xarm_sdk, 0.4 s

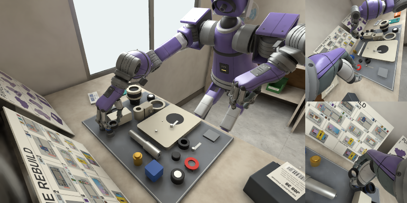R 708 -91 103, 0 0 -100, 100 -3 0, 31, tips 15 23 124, 24 69 125, 7 69 125, -10 42 56. L 446 240 216, 0 0 -100, -76 65 0, 12, tips 15 -28 125, 15 -66 126, 7 -44 74, -10 -40 66. Base. Camera 932 361 514, -58 -60 -55, -72 69 -1
right.set_servo_cartesian([708.3, -91.1, 103.1, 179.8, -0.2, 88.1])
right.set_gripper_position(271)
right.move_thumb(15.0, 23.1, 124.1)
right.move_index(24.2, 68.8, 125.4)
right.move_middle(6.8, 68.6, 125.1)
right.move_ring(-10.4, 42.3, 56.4)
left.set_servo_cartesian([445.7, 240.0, 216.2, 179.8, -0.1, -130.4])
left.set_gripper_position(104)
left.move_thumb(15.4, -28.1, 124.5)
left.move_index(15.1, -65.5, 125.7)
left.move_middle(6.7, -44.1, 73.8)
left.move_ring(-10.2, -40.0, 66.0)
base.move(0.0, 0.0, 0.0)

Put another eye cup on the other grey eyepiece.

right.set_servo_cartesian([707.3, -128.9, 98.0, 180.2, -0.2, 75.5])
right.set_gripper_position(138)
right.move_thumb(16.3, 40.4, 120.0)
right.move_index(22.7, 58.5, 122.7)
right.move_middle(6.4, 60.4, 122.5)
right.move_ring(-10.3, 41.9, 56.7)
left.set_servo_cartesian([445.6, 239.9, 216.0, 179.8, -0.1, -130.4])
left.move_thumb(15.8, -28.0, 124.5)
left.move_index(15.1, -66.0, 125.6)
left.move_middle(6.6, -44.4, 73.4)
left.move_ring(-10.2, -40.0, 66.1)
base.move(0.0, -0.2, 0.0)
